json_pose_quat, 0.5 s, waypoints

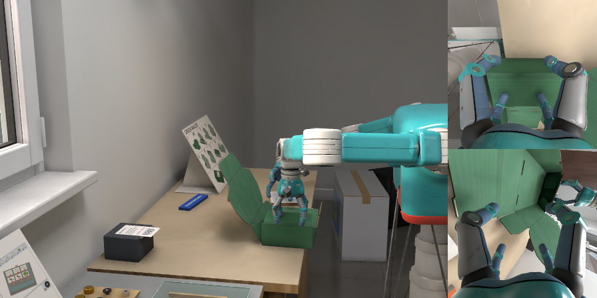R 514 -199 835, -5 87 -49, 55 43 72, 96, tips 0 -55 123, 55 0 123, 0 54 123, -54 0 123. L 445 131 846, 0 -1 -100, 71 70 -1, 85, tips 0 52 123, 52 0 123, 0 -47 123, -47 0 123. Base. Camera 280 1746 1410, 22 -95 -21, -98 -22 -1
{"right": {"position": [0.514, -0.199, 0.835], "rotation": [0.163, -0.234, -0.830, -0.479], "gripper": 0.096, "thumb": [0.000, -0.055, 0.123], "index": [0.055, 0.000, 0.123], "middle": [0.000, 0.054, 0.123], "ring": [-0.054, 0.000, 0.123]}, "left": {"position": [0.445, 0.131, 0.846], "rotation": [0.001, 0.386, 0.923, -0.004], "gripper": 0.085, "thumb": [0.000, 0.052, 0.123], "index": [0.052, 0.000, 0.123], "middle": [0.000, -0.047, 0.123], "ring": [-0.047, 0.000, 0.123]}, "base": [0.000, 0.000, 0.000]}

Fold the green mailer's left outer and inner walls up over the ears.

{"right": {"position": [0.519, -0.134, 0.805], "rotation": [0.262, -0.214, -0.772, -0.537], "gripper": 0.097, "index": [0.054, 0.000, 0.123], "middle": [0.000, 0.055, 0.123]}, "left": {"position": [0.445, 0.133, 0.841], "rotation": [-0.003, 0.385, 0.923, 0.001], "gripper": 0.091, "middle": [0.000, -0.052, 0.123], "ring": [-0.052, 0.000, 0.123]}}
